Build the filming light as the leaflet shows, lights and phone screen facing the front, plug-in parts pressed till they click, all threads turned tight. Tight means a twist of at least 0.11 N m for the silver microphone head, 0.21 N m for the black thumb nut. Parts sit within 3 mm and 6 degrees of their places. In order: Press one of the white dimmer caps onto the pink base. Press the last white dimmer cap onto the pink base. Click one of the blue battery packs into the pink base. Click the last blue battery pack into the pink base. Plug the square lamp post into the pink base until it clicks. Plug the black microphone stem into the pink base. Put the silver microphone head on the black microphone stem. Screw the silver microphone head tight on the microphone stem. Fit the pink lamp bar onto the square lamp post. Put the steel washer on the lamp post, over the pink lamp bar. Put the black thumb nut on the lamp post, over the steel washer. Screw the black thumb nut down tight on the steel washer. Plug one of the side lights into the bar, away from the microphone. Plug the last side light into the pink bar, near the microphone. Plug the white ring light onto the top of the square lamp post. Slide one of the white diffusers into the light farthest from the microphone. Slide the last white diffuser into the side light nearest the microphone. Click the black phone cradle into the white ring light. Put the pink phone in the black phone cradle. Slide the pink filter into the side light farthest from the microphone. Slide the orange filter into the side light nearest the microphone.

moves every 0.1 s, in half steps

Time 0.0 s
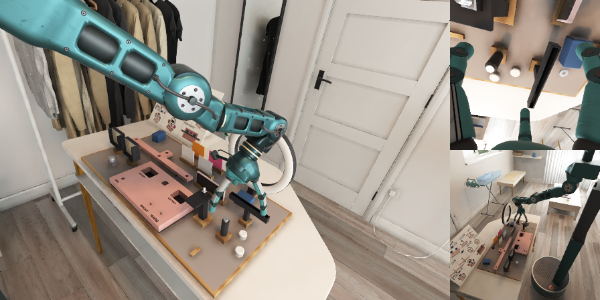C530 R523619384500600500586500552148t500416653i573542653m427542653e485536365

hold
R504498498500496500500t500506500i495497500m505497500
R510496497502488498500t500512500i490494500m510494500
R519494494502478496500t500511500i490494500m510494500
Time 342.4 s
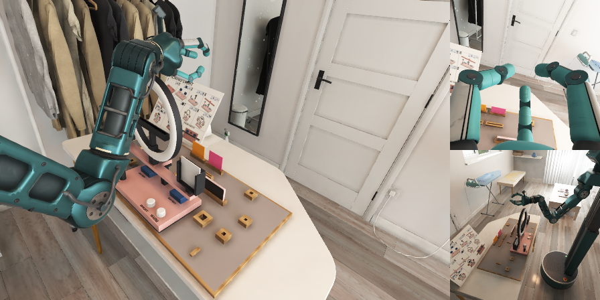C530 R489533425566517573570521431034t500475652i522513652m478513652e445579334

R569572533478510524500
R563576530477508526500
R558582526477506526500
R550588523477506528500
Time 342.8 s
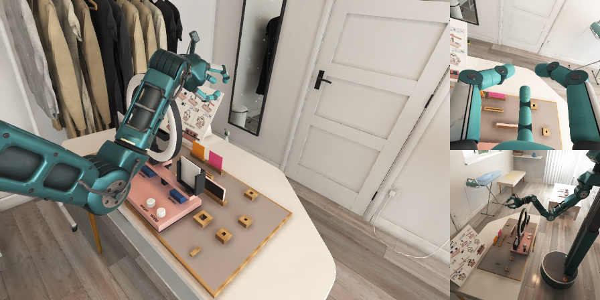C530 R503551431565542564561522424034t500475652i522513652m478513652e451575337

R542592518477506528500
R537594512477506528500
R530598505477506530500
R520596500477506530500
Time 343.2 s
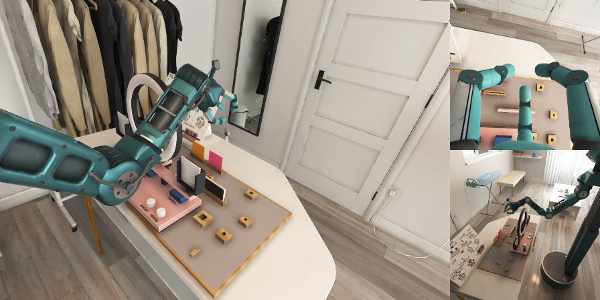C530 R510573433555566551552520417034t500475652i522513652m478513652e456571340

R513598493477506530500
R507598487479506530500
R500600480479506530500
R494600475479506530500
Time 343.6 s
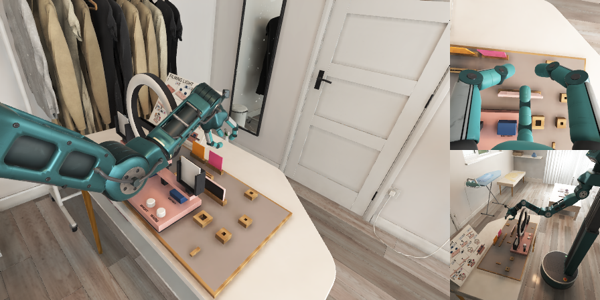C530 R510596430540584536544517412034t500475652i522513652m478513652e459568340

R489598471481508530500
R483596468481508530500
R477590466483508528500
R477576468486508525500
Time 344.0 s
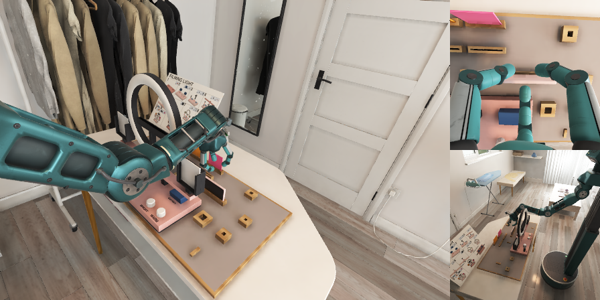C530 R506617422522595522535513407034t500475652i522513652m478513652e461568340

R483556472488506517500
R488534483493504511500
R493516491
hold
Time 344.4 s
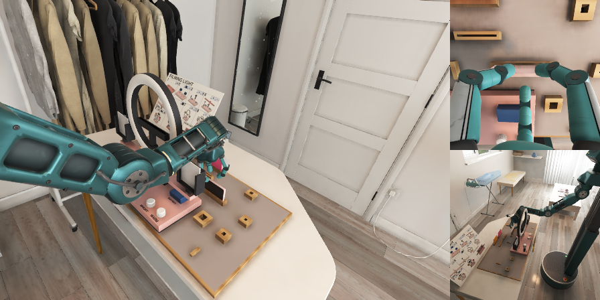C530 R503624419515597517531512406034t500475652i522513652m478513652e461568339

hold
R500504502
R502512502
R502520502
R504526502t500502500i498499500m502499500
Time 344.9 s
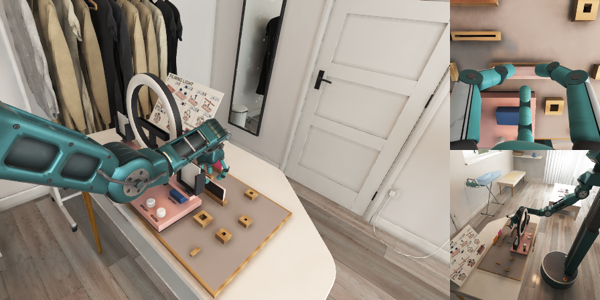C530 R504626419515597517531511406034t500475652i522513652m478513652e462568339

R504522502t500505500i496498500m504498500
R502516502m504498500
Rt500505500i496498500m504497500
R500502500t500505500i496498500m504497500
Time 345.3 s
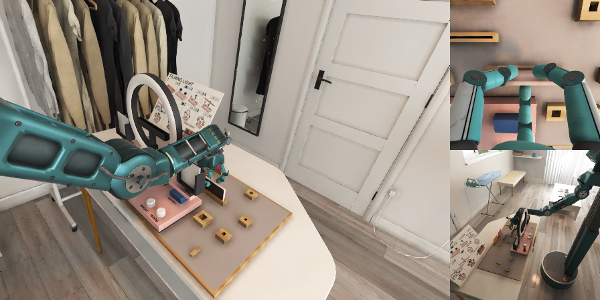C530 R504630419515597517531511406025t500480652i518511652m482510653e462566340

Rt500505500i496498500m504497500
Rt500505500i496498500m505497500
Rt500505500i496498500m505497500
Rt500505500i496498500m500500499
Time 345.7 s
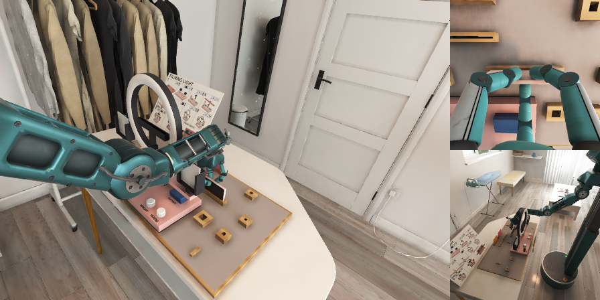C530 R504630419515597517531512406014t500486653i514508652m486508653e462566340

Rt500505500i496497500
Rt500506500i495497500m500500499
Rt500506500i495497500
Rt500506500i495497500m501500500
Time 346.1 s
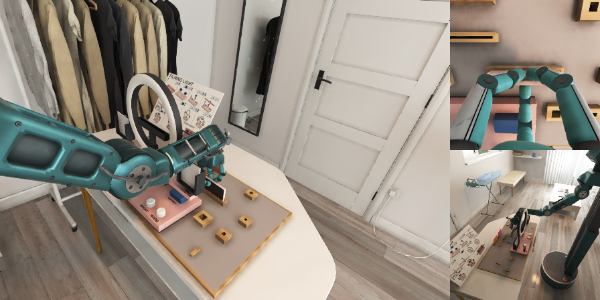C530 R504630419515597517531512406009t500491653i509505653m484509653e462566340

Ri495497500
Rt500506496i494497496m507496497
R500498500t500510493i488493491m513492493
R500486500t500514491i484491488m518489490
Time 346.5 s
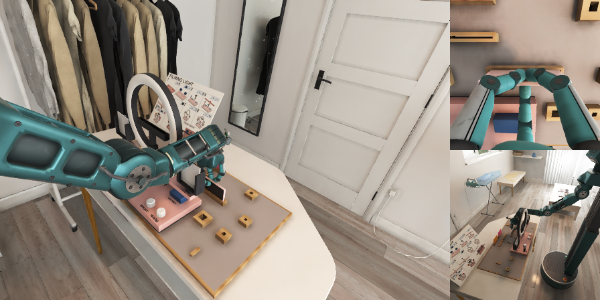C530 R504630419515597517531511406005t500493653i507504652m485509653e462567340

R500470500
R502452504502500498500
R503438508502500496500
R506420519507500491500
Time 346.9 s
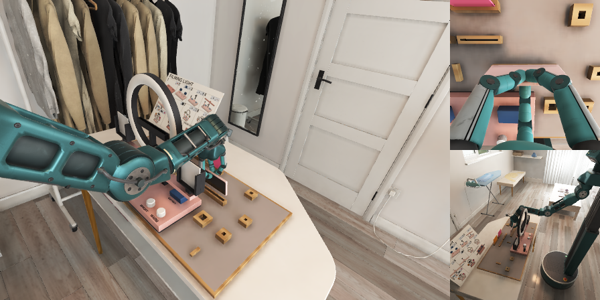C530 R505620420517597518532512406003t500494652i506504652m486508652e462567340

R505404529514500485500
R501396530516500483500
R497394528516500483500
R490394525516500483500
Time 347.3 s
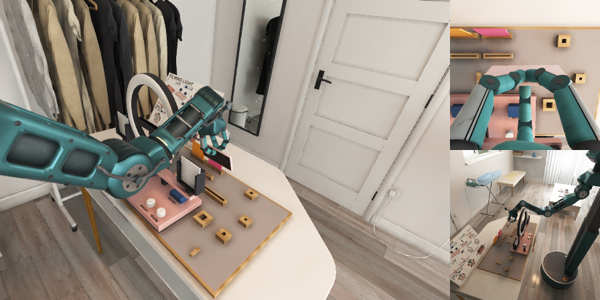C530 R505598427528592528534518408003t500494652i506504652m486508652e460567341

R482394522516500483500
R476394520518500484500
R468396517519498486500
R459400512519498486500
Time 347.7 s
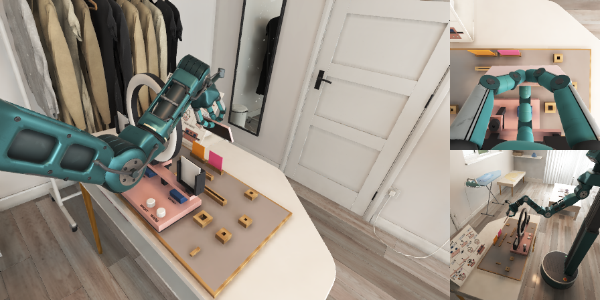C530 R501575432538583541537527411003t500494652i506504652m486508652e457566344

R451402509517498488500
R445404505517498488500
R440408500519498490500
R430414495519496492500
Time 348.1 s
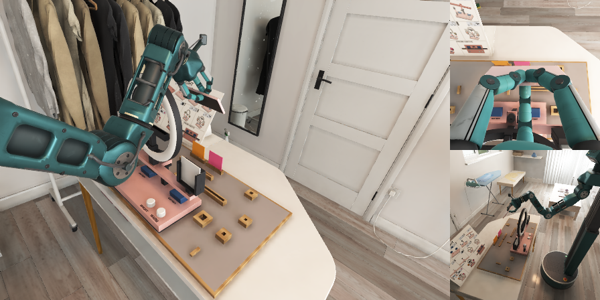C530 R489554433545573552541535416003t500494652i506504652m486508652e452566347

R425420491519494494500
R419428486517494494500
R415434484517492496500
R410442479514490497500
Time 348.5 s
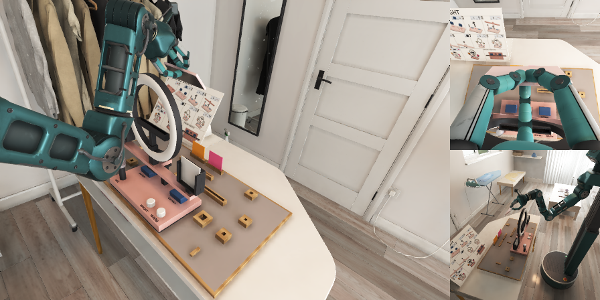C530 R471537431544563564547544424003t500494652i506504652m486508652e444566350

R406450477512490499500
R406460475512490501500
R414470473510490503500
R436482480506492503500
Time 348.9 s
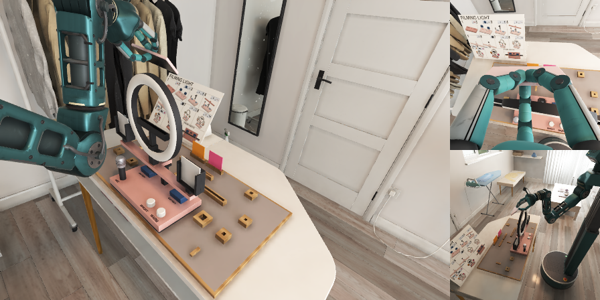C530 R451528426539557572552551432003t500494652i506504652m486508652e434567351

R459490488502494500500
R482496494
hold
hold
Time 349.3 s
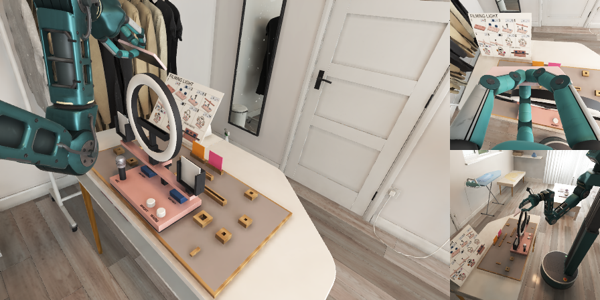C530 R445527424537556574554552433003t500494652i506504652m486508652e431567352

B501500499
B507500492
B519500480
B533499466
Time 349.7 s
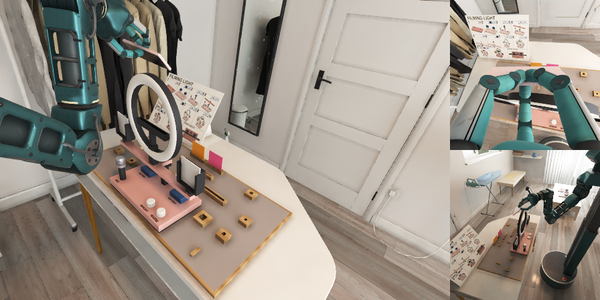C530 R450526425539556573552552432003t500494652i506504652m486508652e436567354

R513504507500500502500 B544498454
R517506508 B553497445
B559497440
B561497437
